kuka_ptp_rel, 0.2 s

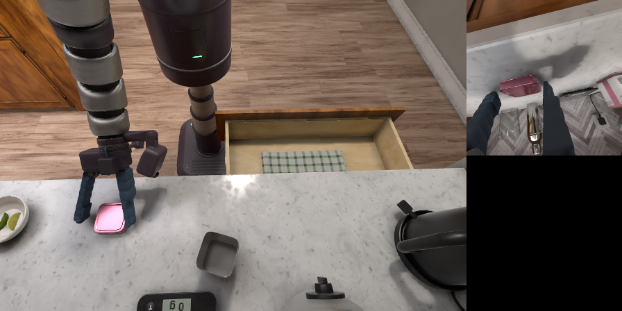R joints 31 22 -18 29 -12 -18 22, 659 -135 937, 74 4 -67, 1 100 6, 104. Torso joints 390. Camera 797 115 1518, -47 3 -88, 4 100 1

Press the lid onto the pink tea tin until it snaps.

PTP_REL {A1 0.04, A2 -0.01, A3 0.04, A4 -0.03, A5 -0.15, A6 0.03, A7 0.08}
GRIP(64.0)
